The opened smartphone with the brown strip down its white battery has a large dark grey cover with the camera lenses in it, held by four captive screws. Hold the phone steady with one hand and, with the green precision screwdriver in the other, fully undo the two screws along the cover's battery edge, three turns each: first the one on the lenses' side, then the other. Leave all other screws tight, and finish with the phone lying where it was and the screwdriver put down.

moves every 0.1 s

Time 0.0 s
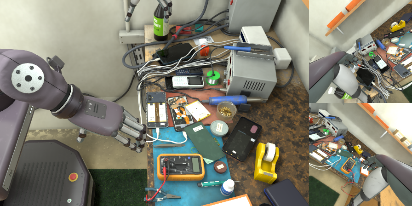C551 R475630328500600500600500504114t515476637i521609641m504609641r487610636l472611618e365555293 L495630447500600500400500497114t515524637i521391641m504391641r487390636l472389618e379557447

R501501500 L501501500
Rm500498500
Ri498500500m500476498r500488501l500497502
Ri496500500m501443479r501451491l498472508
Ri495500500m502433452r502429464l501433494
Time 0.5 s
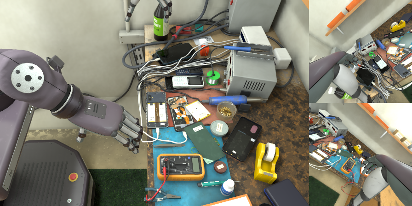C551 R475630328500600500600500504098t515476637i518609641m505567630r488577633l471594625e365555293 L495630447500600500400500497114t515524637i521391641m504391641r487390636l472389618e379557447

Ri496500500m502454446r504439438l505424460
Rm502482462r503470450l507453439
Rm501496485r502493475l504487453
Rm500499495r500499492l502502482
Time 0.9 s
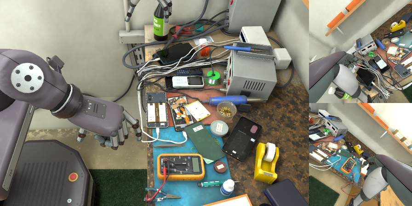C551 R475630328500600500600500504082t515475637i515609641m507535582r492531576l477531566e365555293 L495630447500600500400500497114t515524637i521391641m504391641r487390636l472389618e379557447

Rr500501494l501501494
hold
Li501500500r500512501l500503502
Rr500500499 Li502500500m501500500r501549491l498528508
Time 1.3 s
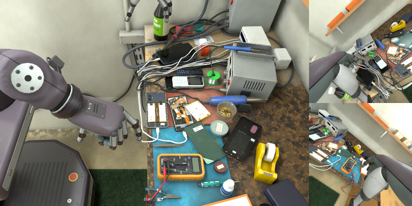C551 R475630328500600500600500504082t515475637i515609641m506535580r491532571l478531563e365555293 L495630447500600500400500497114t515524637i522391641m504391641r487397637l472391619e379557447

Lm502500500r502571464l501567494
Li502500500r504561438l505576460
Lr503530450l507547439
Lr502507475l504513453
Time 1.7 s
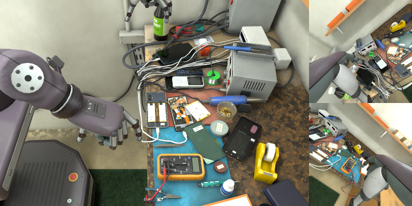C551 R475630328500600500600500504082t515475637i515609641m506535580r491532570l478531563e365555293 L495630447500600500400500496114t515525637i524391641m506391641r491468578l477471574e379557447

Lr500501492l502498482
Lr500499494l501499494
R502502500
R504503500500503501500
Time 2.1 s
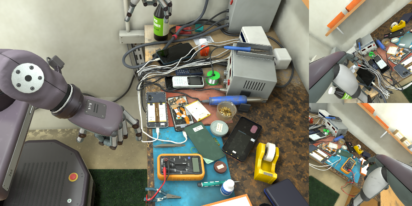C551 R475630328500600500600500503082t515475637i515609641m506535580r491532570l478531563e365555293 L495630447500600500400500497114t515525637i524391641m506391641r491468571l478469563e379557447

R508505501500506502500 Lr500500499
R514506502499511504500
R519509503499515505500
R525511503499520504500
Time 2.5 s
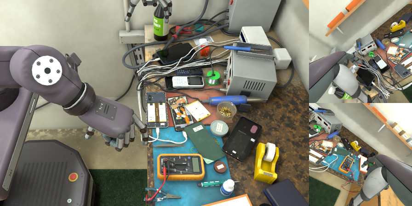C551 R480632329495600500599505489082t515475637i515609641m506535580r491532570l478531563e372555295 L495630447500600500400500497114t515525637i524391641m506391641r491468570l478469563e379557447

R529513503499524503500e539506504
R534514503500527501500e544510502
R537515501501529499500e546514499
R538515500502530496500e546517498
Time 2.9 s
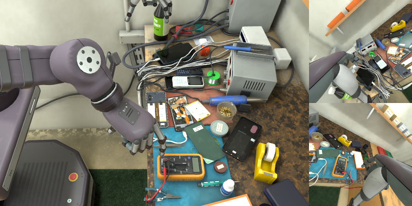C551 R492637330494600502590506456082t515475637i515609641m506535580r491532570l478531563e389558296 L495630447500600500400500497114t515525637i524391641m506391641r491468570l478469563e379557447

R538514498502530494500e543519495
R537513496503529493500e540521493
R534512494504526492500e534521493
R529510493504523492500e527520492
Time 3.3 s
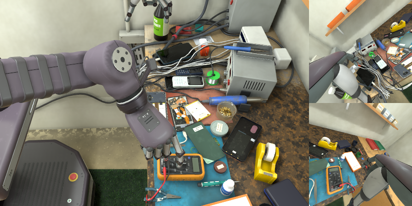C551 R505641328504600506569502428082t515475637i515609641m506535580r491532570l478531563e405566294 L495630447500600500400500497114t515525637i524391641m506391641r491468570l478469563e379557447

R522508493503519493500e520516493
R516505495502513495500e513511494
R509504497502507497500
R504503499501503499500
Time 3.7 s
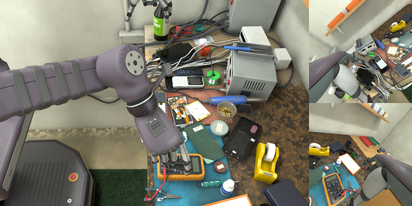C551 R510643327511599508557500418082t515475637i515609641m506535580r491532570l478531563e411571292 L495630447500600500400500497114t515525637i524391641m506391641r491468570l478469563e379557447

R502502499
hold
hold
R501501500
hold
hold
R502502500
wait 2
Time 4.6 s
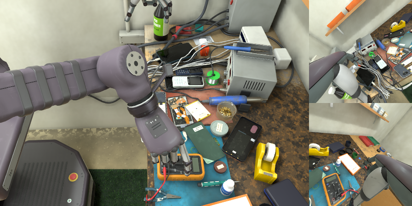C551 R511643327511599508557500418082t515475637i515609641m506535580r491532570l478531563e412572292 L495630447500600500400500497114t515525637i524391641m506391641r491468570l478469563e379557447

hold
R504504500500501500500t500504502i500495500
R507506500500503500500t500511502i500488500
R510508500500504500500t500511502i500488500
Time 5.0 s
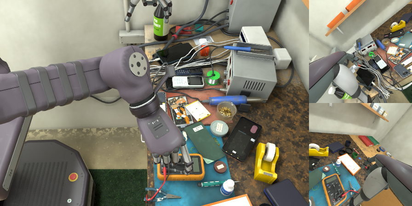C551 R512644327511599508555500417071t515483639i515601641m506535580r491532570l478531563e413572293 L495630447500600500400500497114t515525637i524391641m506391641r491468570l478469563e379557447

R511509499500504500500t500514501i500488500
R512509499500505500500t500513500i500488500
R513509500500505500500t500512499i500488498
R514510500500505500500t500510493i500488492
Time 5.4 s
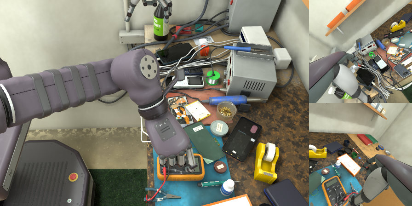C551 R516647327512599507550500413047t515499639i515586639m506535580r491532570l478531563e417575294 L495630447500600500400500497114t515525637i524391641m506391641r491468570l478469563e379557447

R515511499500506500500t500511485i500488485
R516512499500506499500t500511484i500488485
R516513500500506499500t500510488i500489490
R516513500499506500500t500512495i500489496
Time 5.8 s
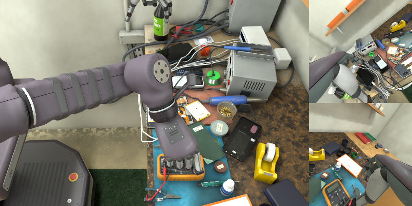C551 R521651326513599506543500410026t516512622i515570623m506535580r491532570l478531563e423579297 L495630447500600500400500497114t515525637i524391641m506391641r491468570l478469563e379557447

R516513499499506500500t500511498i501490499
R516514500500506500500t500504500i500498499m500500499
R515514499500507500500t500508498i501492496m500500497r500500497l500501498
R515514499500507500500t500501500i500497500m500499500r499500500l499500500
